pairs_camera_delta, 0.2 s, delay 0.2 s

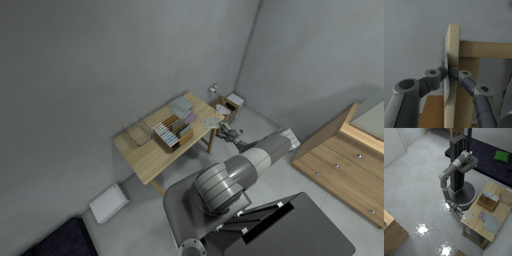R 234 -24 1154, -54 -67 51, 2 60 80, 0, tips 0 -13 177, 30 119 162, 0 10 180, -30 117 163. Base. Head -28 55. Camera 932, 0 -57 -82

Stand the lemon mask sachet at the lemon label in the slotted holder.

position x=-2 y=-22 z=-29 rotation rx=-6.4 ry=+4.3 rz=-2.5 grip=+1 thumb thumb_x=+0 thumb_y=+5 thumb_z=-2 index index_x=+0 index_y=+0 index_z=+0 middle middle_x=+0 middle_y=-8 middle_z=-3 ring ring_x=+0 ring_y=-1 ring_z=+0 | base forward=+0 left=+0 turn_left=+0.0 | head pan=+0.1 tilt=+0.1
